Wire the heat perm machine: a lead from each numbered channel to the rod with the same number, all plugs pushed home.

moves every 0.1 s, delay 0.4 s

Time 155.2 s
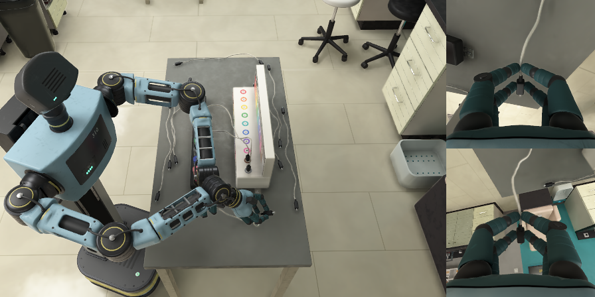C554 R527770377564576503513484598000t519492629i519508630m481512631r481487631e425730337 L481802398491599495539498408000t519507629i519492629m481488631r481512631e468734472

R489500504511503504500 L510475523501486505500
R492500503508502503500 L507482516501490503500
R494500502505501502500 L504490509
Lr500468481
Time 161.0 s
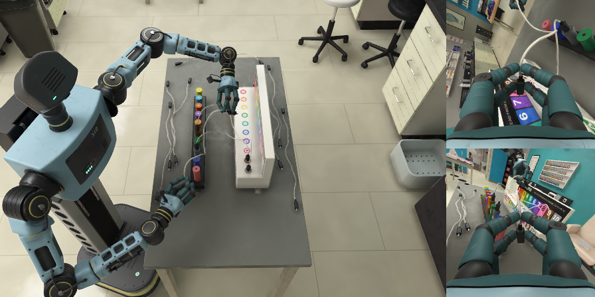C554 R463781413547501588583464457000t518492629i519508630m481512631r481487631e373780323 L501768487501546411450577539000t519507628i519491630m481488631r481512631e426725536

R487500507512505508500 L498511509495481515500e486500505
R487500506512505508500 L498511508495481515500e486499505
R488500506512505508500 L499510507495480516500e487498505
R489501505512505508500 L499510506495480516500
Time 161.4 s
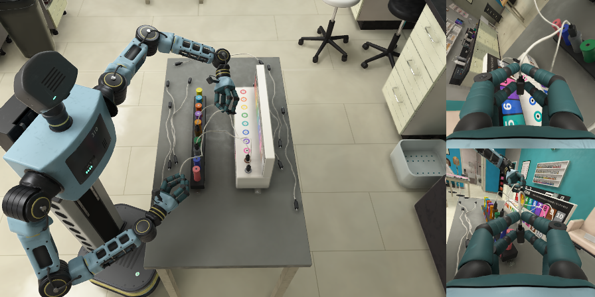C554 R459781416551494586583478449000t518492629i519508630m481512631r481487631e366783327 L501772491513542410430568522000t519507628i519491630m481488631r481512631e421724538

R490501505511505508500 L500509504495481516500
R492500504511505508500 L501509503495481515500
R493500503512505509500 L501509502495481515500
R494499503512505509500 L502508500495481516500
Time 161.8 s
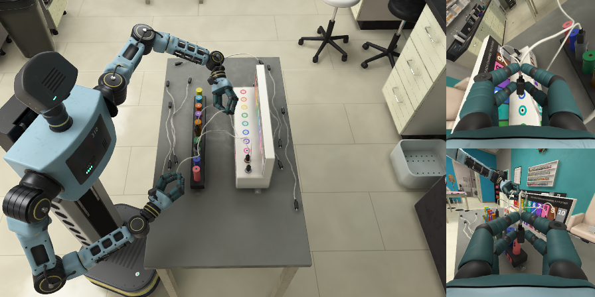C554 R455782418557488582581493442000t518492629i519508630m481512631r481487631e359786332 L501775494526541412416555501000t519507628i519491630m481488631r481512631e417724540

R496500502512505509500 L502507499494481516500
R499500504509505507500 L506508492492482515500
R504503508505505506500 L511511484489484513500
R511505515498504505500 L518517472484489509500
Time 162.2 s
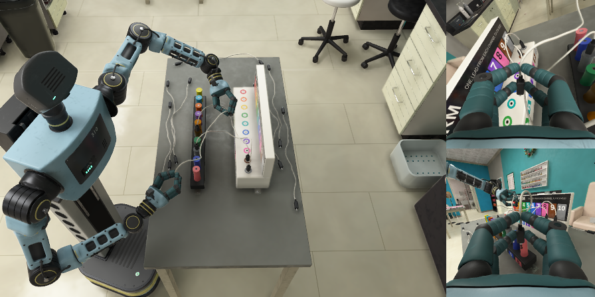C554 R453782419563483576578509438000t518492629i519508630m481512631r481487631e353788338 L502779495537541417410539479000t519507628i519491630m481488631r481512631e413722541

R517508521491502503500 L524521460480494505500
R517507519489501501500 L523519463482497502500
R511505511 L515512475
hold
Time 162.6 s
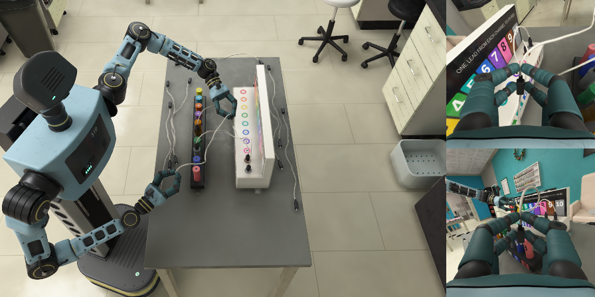C554 R453782421568482571573521435000t518492629i519508630m481512631r481487631e349789343 L505782492546540421411520458000t518507628i519491630m481488631r481512631e412722541

hold
R497500500499500500500
L499499500
hold
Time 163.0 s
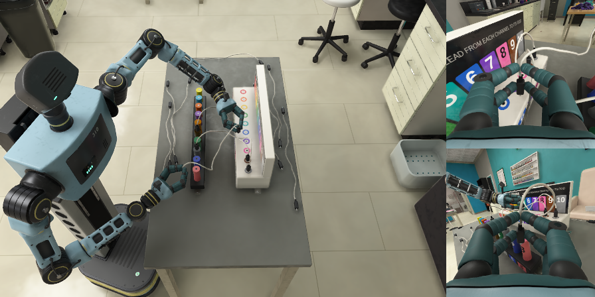C554 R459784427570489571572516432000t518492629i519508630m481512631r481487631e360789340 L512788482548527417412509452000t518507628i519491630m481488631r481512631e424727537

hold
hold
hold
R497499499 L498498499
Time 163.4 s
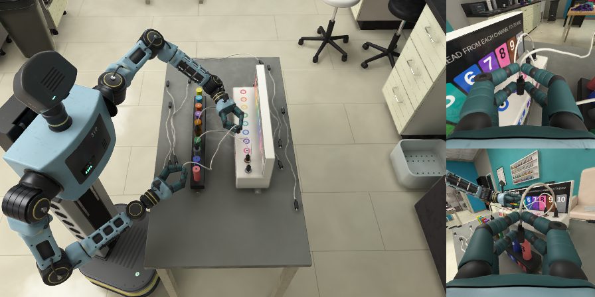C554 R458785427570490571572515432000t518492629i519508630m481512631r481487631e361789339 L512788481548527417413509452000t518507628i519491630m481488631r481512631e424727537

L498497498
hold
hold
L498499499
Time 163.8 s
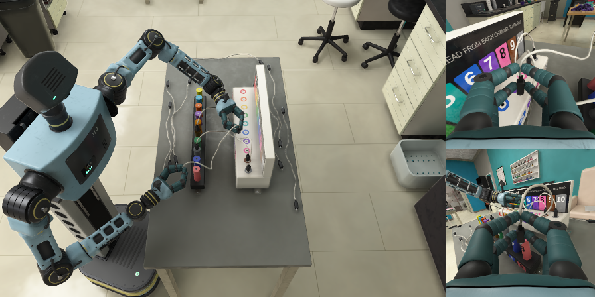C554 R459785427570490571572515432000t518492629i519508630m481512631r481487631e361789339 L512788481548527417413509452000t518507628i519491630m481488631r481512631e424727537

hold
hold
R508500511495500500500 L508503485492500500500
R517501521490500499500e559485481 L516507472485500500500
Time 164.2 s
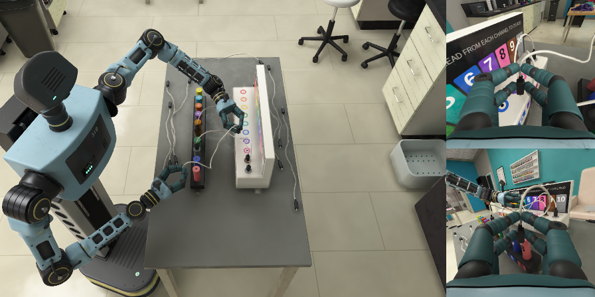C554 R458785427570490571572515432000t518492629i519508630m481512631r481487631e361789338 L512787481548527417413509452000t518507628i519491630m481488631r481512631e424727537

R524503526487500499500e574478481 L521508464481500500500
R524504524487500500500i500473483e570476488 L521507467482500500500
R519503520490500500500e556478495 L515503474486499499500
R512501515492500500500e541482498 L509501481490499499500
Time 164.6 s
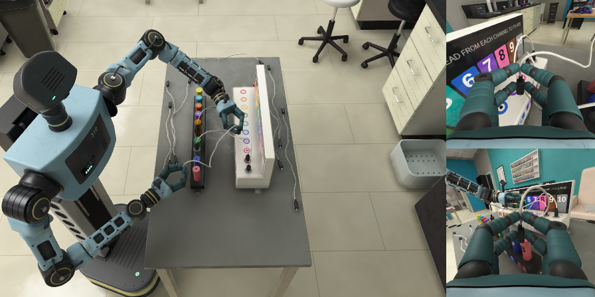C554 R459784429570492571572514432000t518492629i519508630m481512631r481487631e363789338 L513788479548523416413507452000t518507628i519491630m481488631r481512631e425728537

R505500509495500500500e524488500 L504499488494499499500
L501500494497500500500
R500501500
L499501499
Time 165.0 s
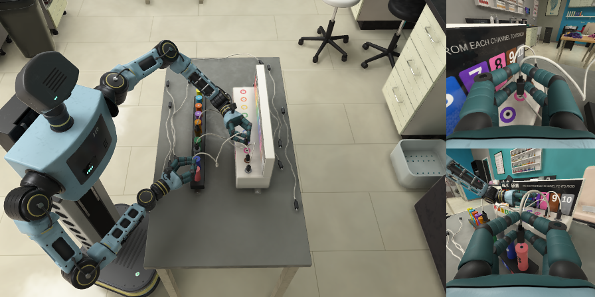C554 R468786437570501572572504430000t518492629i519508630m481512631r481487631e385782333 L520790469548507413412497452000t518507628i519491630m481488631r481512631e437734530

hold
Li500525484
hold
hold
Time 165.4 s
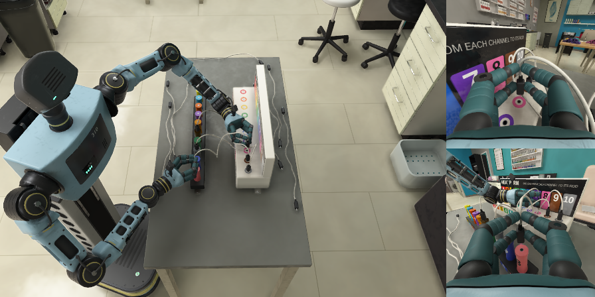C554 R469786438570503572572502430000t518492629i519508630m481512631r481487631e390779333 L521790467548503412413496452000t518507628i519491630m481488631r481512631e440736528

hold
hold
L500499500
R500500499
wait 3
R498499500
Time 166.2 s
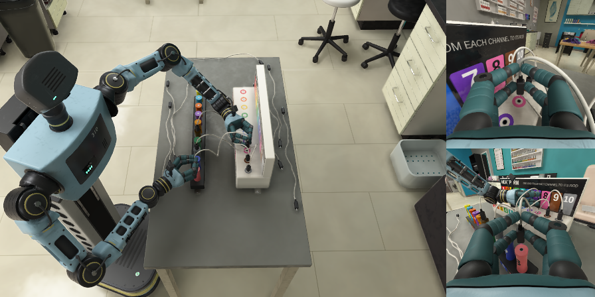C554 R469786438570503572572502430000t518492629i519508630m481512631r481487631e390779333 L521790467548503412413496452000t518507628i519491630m481488631r481512631e440736528

L498499499
R498500500499500501500 L498500498501500500500
R499502500497500502500 L498502496504500502500
R499505500496500503500 L499505496506500502500
R499507500 L499507497505500502500
R498509499498500502500 L499508498
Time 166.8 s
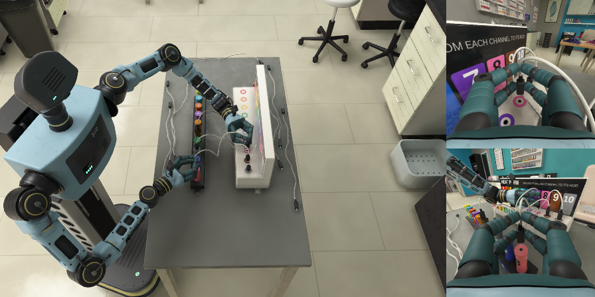C554 R469786438570503572572502430000t518492629i519508630m481512631r481487631e390779334 L521790467548503412413496452000t518507628i519491630m481488631r481512631e440736528

R498509499 L499508499
R498510499 L499509499
R499510499 L499510499
R499511500 L499511499501500500500r500467480
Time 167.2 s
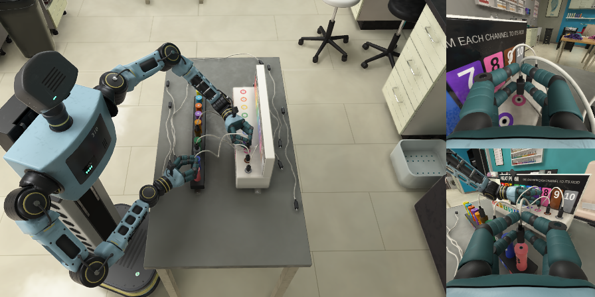C554 R469788439570507571571502430000t518492629i519508630m481512631r481487631e393777332 L521792466548508413413496452000t518507628i519491630m481488631r481512631e440735528

R501510501499500501500 L499514498502500501500
R501510500m500468481 L500515498502500502500
R500507498501500502500 L500510500500500502500m500531482
R498506497501500501500 L498507500
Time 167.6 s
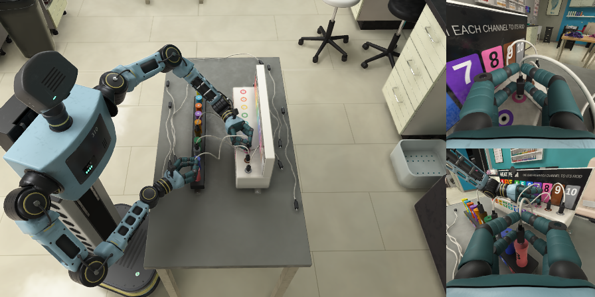C554 R469791438570509571571502430000t518492629i519508630m481512631r481488631e392778333 L521794466548509413413496452000t518507628i519491630m481488631r481512631e441737527

R497506500500500500500 L497507497500500500500
R498506502i500474483 L498507495501500500500
R501506502499500503500m500468481 L500506494502500502500
L501506495
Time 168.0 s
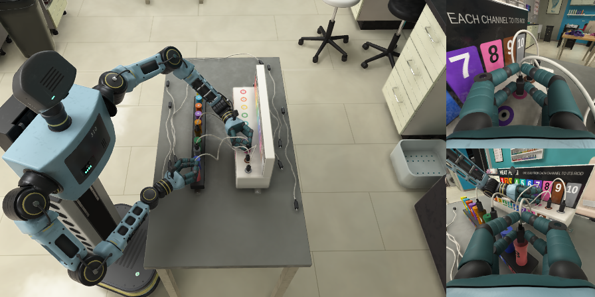C554 R469793438570509571571502430000t518492629i519508630m481512631r481488631e392779334 L521797466548510413413496451000t518507628i519491630m481487631r481512631e442738526

R500506500500499502500m500468481 L500506497i500526484
R499506499 L499507498500501501500
Rr500531482
Rt500515492i500474484
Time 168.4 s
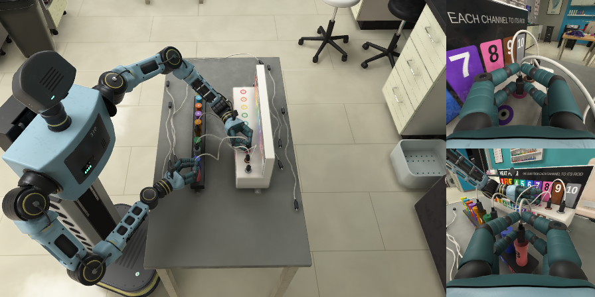C554 R469793439570509571571502430000t518492629i519508630m481513631r481488631e391779334 L521797466549510413413497451000t518507628i519491630m481487631r481511631e442738526

L499507497500500501500
hold
Ri500475484m500469482
Rr500530482
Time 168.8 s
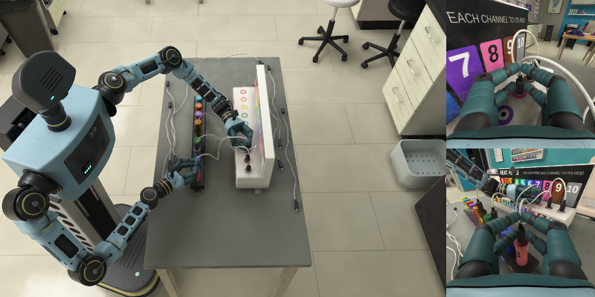C554 R469793439569509571572502430000t518492629i519508630m481513631r481488631e392779334 L521797466548510413413496451000t518507628i519492630m481487631r481511631e442738526

R498507500 L499507498
R498508500 L498508499
R498509500 L498509500
hold
L498509499
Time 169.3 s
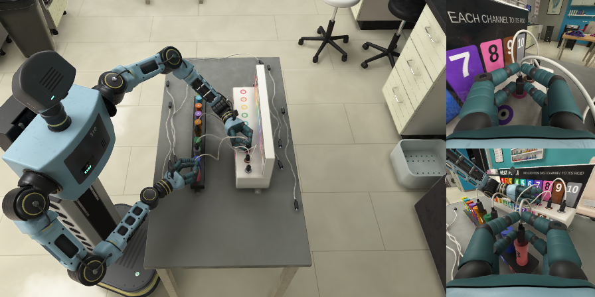C554 R469793439569509572572502430000t518492629i519508630m481513631r481488631e392779334 L521797466549510413413496451000t518507628i519492630m481487631r481511631e442738526

hold
hold
R498505499t500513493i500478486m500472484r500527484 L498505499t500488493i500523486m500529484r500472483
R498502499t500503498i500490494m500485492r500514493 L498502499t500498499i500509495m500515493r500486493
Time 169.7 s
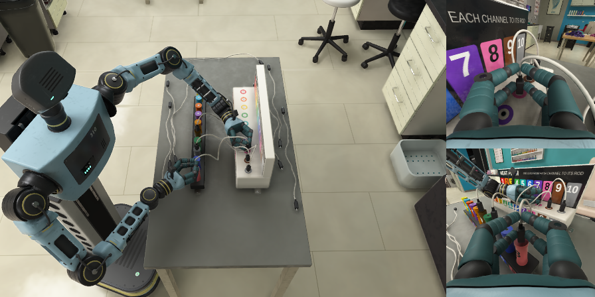C554 R469793438569508572572502430000t518492629i519508630m481513631r481488631e391779334 L521797466549509413413496451000t518507628i519492630m481487631r481511631e442738526

Rt500492502i500506500m500500499r500498499 L498501499t500510502i500493500m500498499r500504499
R498502500500500501500t500488502i500511501m500506500r500492500 Lt500514503i500487502m500492500r500511500
Rt500487503i500513502m500507500r500492500 Lt500516503i500485502m500491500r500511500
R497499499t500493501m500507500r500493500 L497499500t500508501i500489501m500492500r500510500
R495497497i500504501m500503500r500497500 L494496506i500495500m500496500r500504500
R492497493t500501500 L490494514501500500500i500499500m500499500r500501500
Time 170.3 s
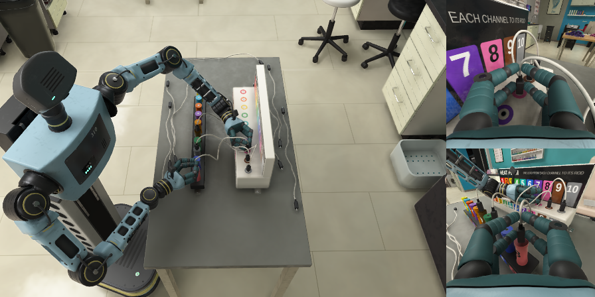C554 R469793439569509572572503430002t518491629i519509629m481514631r481487631e392779334 L521797466548510413413496451002t518509629i519491630m481486631r481512631e441738526

R489496489i500499500m500499500r500501500 L485490525502501501500i500501500m500501500r500499500
R486495486 L480487534504501502500
R483492483 L474482543507503503500
R480489480499500501500 L471479550510505504500
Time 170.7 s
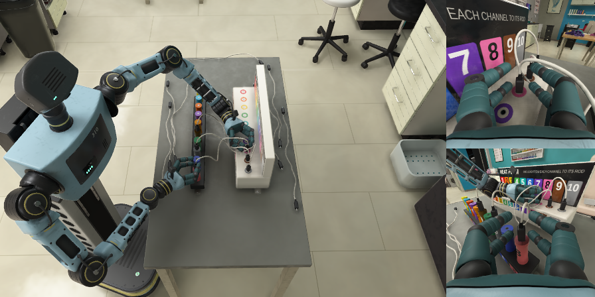C554 R468793438569510572572503430025t518480631i519520631m481521631r481480631e391779333 L520797467548511413413495451029t518522631i519477631m481477631r481523631e441737527

R479486478498500501500 L471477555512509505500
R478485477498500502500 L473479558514511506500
R478485477498500502500 L480483559515514506500
R478486477498500502500 L488486558515517506500
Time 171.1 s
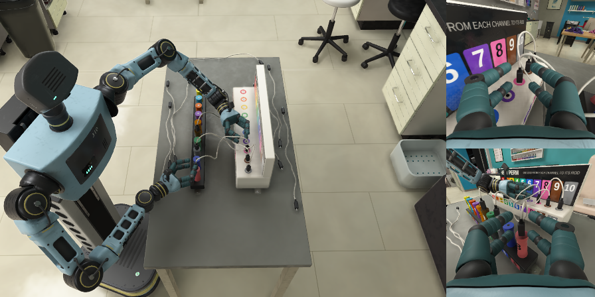C554 R464792434569510571572503430023t518481631i519520631m481520631r481480631e389777329 L515794477547515413412495452028t518522631i519478631m481478631r481522631e434732532

R478484474498499501500 L495488557514517503500
R479483472497497500500 L498490552511515499500
R483481473498495497500 L498492537505506493500
R489481475498493495500 L498494520499498487500
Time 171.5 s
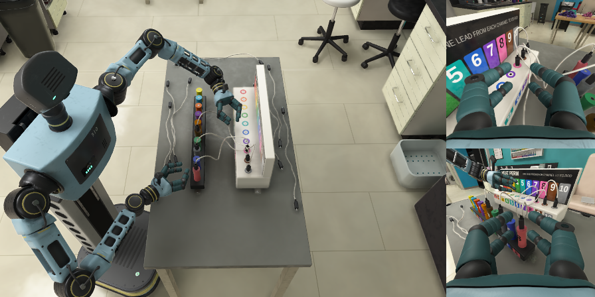C554 R457787427569513571571503430023t518481631i519520631m481520631r481480631e387772319 L506787495536530412408497461028t518522631i519478631m481478631r481522631e423727538

R495481477499492493500 L499493506495491483500
R500481478498492492500 L500492499494488481500
R504480478498492492500 L502490495494486481500e476495508
R508478478497491493500 L505487493494486481500
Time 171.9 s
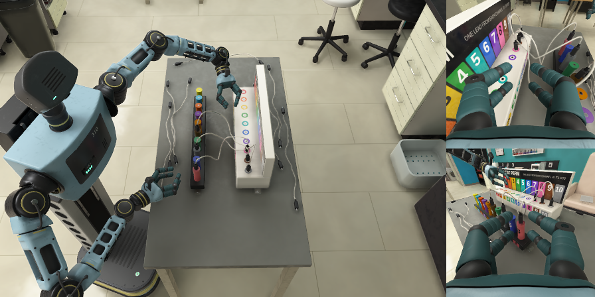C554 R451782419567515572573501432023t518481631i519520631m481520631r481480631e382764310 L505784513522542412403501476028t518522631i519478631m481478631r481522631e428728536

R511476478497491493500 L507484491495485482500
R514473477497491493500 L508481490496484482500
R517470477496491494500e499480492 L510477488498482483500e472498506
R519467476496491494500e502480494 L511473486499481484500
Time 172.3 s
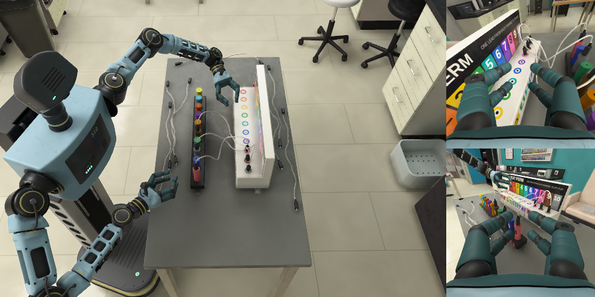C554 R450775412562512578579494438023t518481631i519520631m481520631r481480631e377757304 L506782514539530413408518465028t518522631i519478631m481478631r481522631e422726538

R524464474494491495500e506480495 L513468484501480486500
R528461473494491496500e511479496 L516465483503480488500
R534459472492492497500 L518461480507480491500
R536458472491493498500 L518459478509481494500
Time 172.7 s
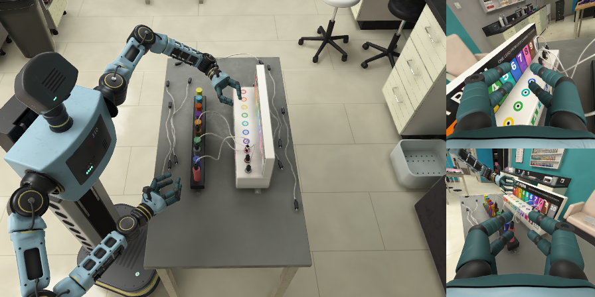C554 R454767404554510583584486447023t518481631i519520631m481520631r481480631e377750300 L509776511559516421421534448028t518522631i519478631m481478631r481522631e414724540

R535463474490494500500 L515464477511483498500
R532470477490496501500 L512471479511486501500
R525478482492498501500 L508480483509489503500
R519485487494499501500 L506486487507492503500
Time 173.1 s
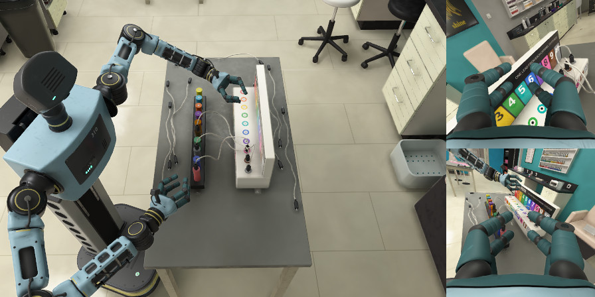C554 R463755396546514588588478458023t518481631i519520631m481520631r481480631e380743298 L515765506577508437441546433028t518522631i519478631m481478631r481522631e405725542

R511491492496500500500 L503492492
hold
L499498498
L499499499501500500500
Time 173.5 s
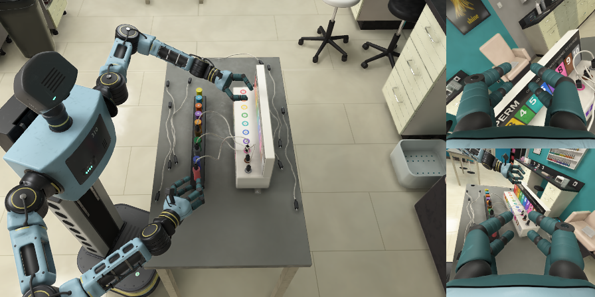C554 R474745388540524588590474466023t518481631i519520631m481520631r481480631e387735299 L521755499587514453453554430028t518522631i519478631m481478631r481522631e401725542

hold
L499499499
hold
L498499499
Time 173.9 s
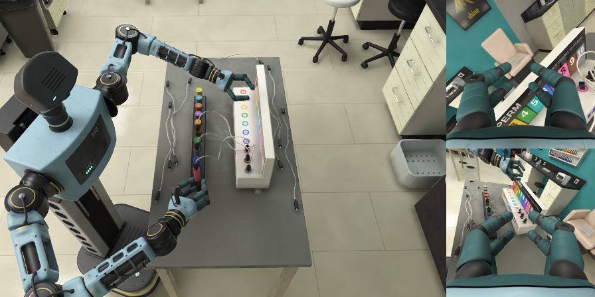C554 R477742386540527588591473467023t518481631i519520631m481520631r481480631e389733300 L522753497589517457455556430028t518522631i519478631m481478631r481522631e401725542

B501504500
B502514500
B504527500
B507540500
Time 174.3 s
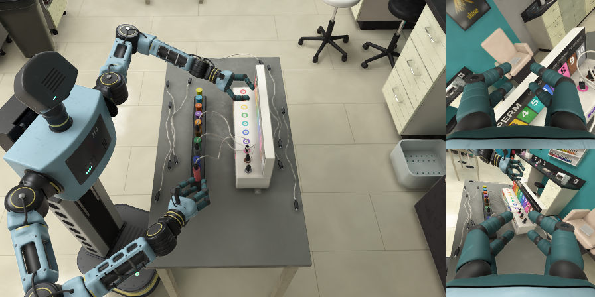C554 R478743386540527587591473467023t518481631i519520631m481520631r481480631e389733300 L522753497588518457455556431028t518522631i519478631m481478631r481522631e401725542

B508548500
B509550500
B508547501
B507539501
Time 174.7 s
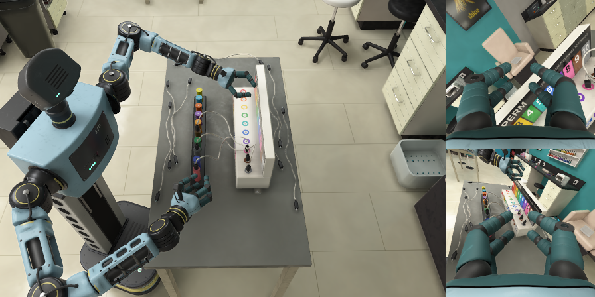C554 R480742392540527588590473467023t518481631i519520631m481520631r481480631e392733305 L525752503589518457455557431028t518522631i519478631m481478631r481522631e404725547

B504527500
B502513499
B503508500
B508515500
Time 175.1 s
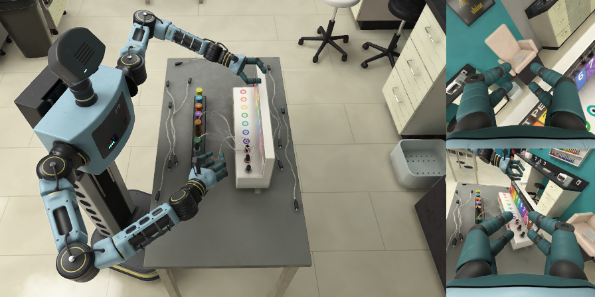C554 R492743413540528587591473467023t518481631i519520631m481520631r481480631e402733323 L536754524589518457455556431028t518522631i519478631m481478631r481522631e414725565

B515529500
B521541500
B525550500
B527553500
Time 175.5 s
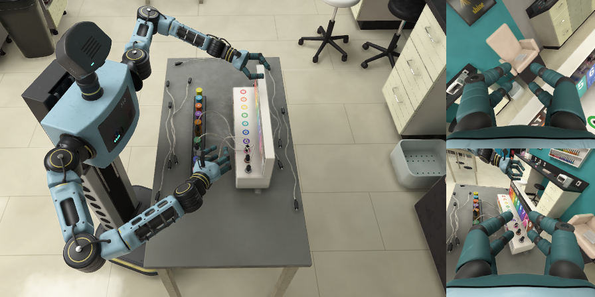C554 R494742417540527588590473467023t518481631i519520631m481520631r481480631e406733330 L538752528589517457455557431028t518522631i519478631m481478631r481522631e418725573

B526551500
B523545500
B518536500
B512524500
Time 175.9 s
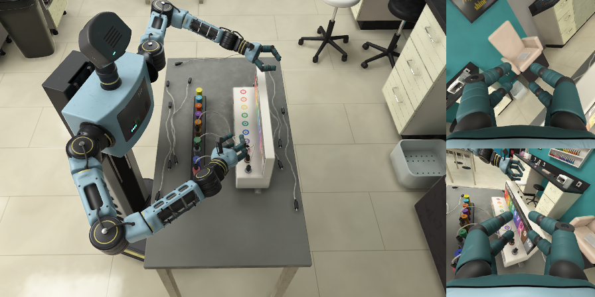C554 R510743432540528587591473467023t518481631i519520631m481520631r481480631e420733343 L554754543588518457455556431028t518522631i519478631m481478631r481522631e431725585

B505511500
hold
hold
hold
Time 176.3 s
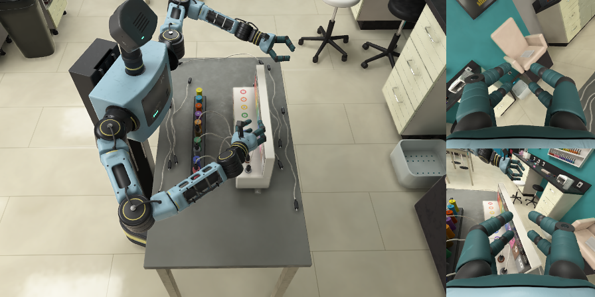C554 R525743446540528587591474467023t518481631i519520631m481520631r481480631e435733358 L569753557588518457455556431028t518522631i519478631m481478631r481522631e447725600

hold
hold
hold
hold
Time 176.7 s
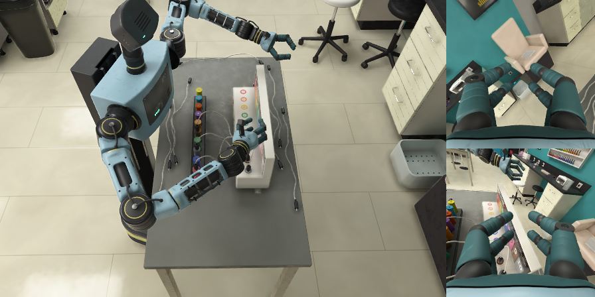C554 R525742446540527587590473467023t518481631i519520631m481520631r481480631e437733360 L569752557589518457455557431028t518522631i519478631m481478631r481522631e449725603

hold
hold
hold
hold
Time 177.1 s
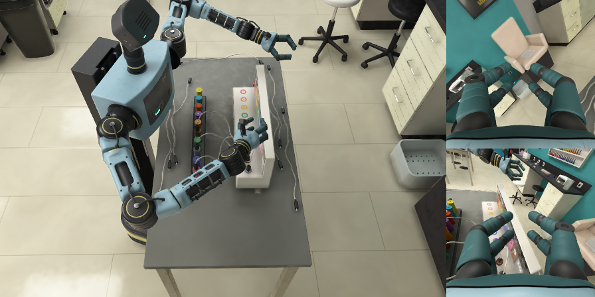C554 R526743447540528587591473467023t518481631i519520631m481520631r481480631e437733360 L570753558588518457455556431028t518522631i519478631m481478631r481522631e449725602

R503499497498500500500 L501500496502499502500t500501500i500499500m500499500r500501500
R508498493496500501500 L502501492504497504500
R514497489494500502500 L504504486507495507500
R519499486492500502500 L506508483510493509500
